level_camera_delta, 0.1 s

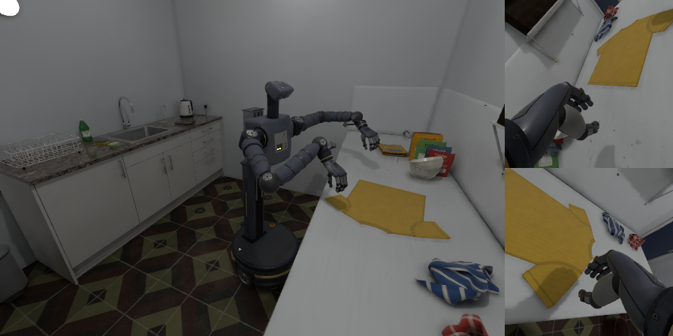R 395 536 963, 0 100 0, 67 0 -74, 34, tips 15 22 124, 21 71 125, 4 71 125, -12 72 122, -27 74 109. L 728 482 1362, 21 97 -15, -21 20 96, 33, tips 15 -23 124, 21 -71 126, 4 -71 126, -12 -72 122, -28 -74 109. Base. Camera 1525, -1 41 91, 100 1 0

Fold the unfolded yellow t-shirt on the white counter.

R504507513500501500500t500501500i500500500m500500500r500500500l500500500 L490517467505517502501t500500500i500501500m500500500r500500500l500500500
